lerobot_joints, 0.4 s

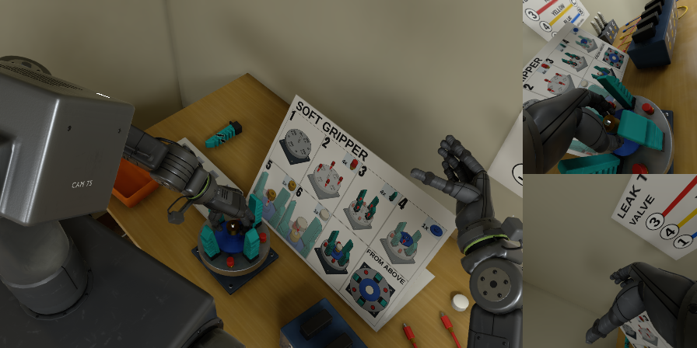R joints 9 53 3 117 107 -31 62, 514 -230 443, 17 97 17, 98 -15 -15, 81, tips 13 -10 103, 18 89 104, 3 90 105, -11 90 102, -24 88 86. L joints 76 48 -111 119 45 -35 33, 414 78 116, 0 1 -100, -53 85 1, 33, tips 12 -16 104, 20 -62 105, 5 -62 105, -9 -34 55, -18 -33 50. Torso joints 917. Base. Camera -19 -284 998, 52 35 -78, 56 -83 0
{"right_j1.pos": 8.6, "right_j2.pos": 53.5, "right_j3.pos": 3.2, "right_j4.pos": 116.6, "right_j5.pos": 106.8, "right_j6.pos": -30.9, "right_j7.pos": 62.2, "right_grip.pos": 100, "right_thumb_x.pos": 12.5, "right_thumb_y.pos": -10.4, "right_thumb_z.pos": 103.3, "right_index_x.pos": 17.8, "right_index_y.pos": 89.0, "right_index_z.pos": 104.3, "right_middle_x.pos": 3.3, "right_middle_y.pos": 89.6, "right_middle_z.pos": 105.3, "right_ring_x.pos": -10.6, "right_ring_y.pos": 89.9, "right_ring_z.pos": 102.2, "right_little_x.pos": -23.6, "right_little_y.pos": 87.9, "right_little_z.pos": 85.8, "left_j1.pos": 76.2, "left_j2.pos": 47.8, "left_j3.pos": -110.8, "left_j4.pos": 118.9, "left_j5.pos": 44.5, "left_j6.pos": -35.3, "left_j7.pos": 33.0, "left_grip.pos": 41, "left_thumb_x.pos": 12.0, "left_thumb_y.pos": -16.3, "left_thumb_z.pos": 104.1, "left_index_x.pos": 19.8, "left_index_y.pos": -62.4, "left_index_z.pos": 104.7, "left_middle_x.pos": 5.3, "left_middle_y.pos": -61.9, "left_middle_z.pos": 105.1, "left_ring_x.pos": -8.7, "left_ring_y.pos": -34.2, "left_ring_z.pos": 55.0, "left_little_x.pos": -17.7, "left_little_y.pos": -33.1, "left_little_z.pos": 50.1, "t1.pos": 917.4, "forward.pos": 0.0, "left.pos": 0.0, "turn_left.pos": 0.0}

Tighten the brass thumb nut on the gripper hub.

{"right_j1.pos": 8.9, "right_j2.pos": 53.7, "right_j3.pos": 2.9, "right_j4.pos": 116.6, "right_j5.pos": 106.6, "right_j6.pos": -30.8, "right_j7.pos": 62.6, "right_grip.pos": 100, "right_thumb_x.pos": 12.5, "right_thumb_y.pos": -10.3, "right_thumb_z.pos": 103.3, "right_index_x.pos": 17.8, "right_index_y.pos": 89.0, "right_index_z.pos": 104.3, "right_middle_x.pos": 3.3, "right_middle_y.pos": 89.6, "right_middle_z.pos": 105.3, "right_ring_x.pos": -10.6, "right_ring_y.pos": 89.9, "right_ring_z.pos": 102.2, "right_little_x.pos": -23.6, "right_little_y.pos": 87.8, "right_little_z.pos": 85.8, "left_j1.pos": 61.8, "left_j2.pos": 44.3, "left_j3.pos": -98.3, "left_j4.pos": 125.8, "left_j5.pos": 18.7, "left_j6.pos": -68.7, "left_j7.pos": 78.2, "left_grip.pos": 41, "left_thumb_x.pos": 12.1, "left_thumb_y.pos": -16.2, "left_thumb_z.pos": 104.1, "left_index_x.pos": 19.8, "left_index_y.pos": -62.2, "left_index_z.pos": 104.7, "left_middle_x.pos": 5.3, "left_middle_y.pos": -61.4, "left_middle_z.pos": 105.0, "left_ring_x.pos": -8.8, "left_ring_y.pos": -34.3, "left_ring_z.pos": 54.5, "left_little_x.pos": -18.2, "left_little_y.pos": -33.1, "left_little_z.pos": 49.4, "t1.pos": 915.9, "forward.pos": 0.1, "left.pos": -0.1, "turn_left.pos": 0.0}
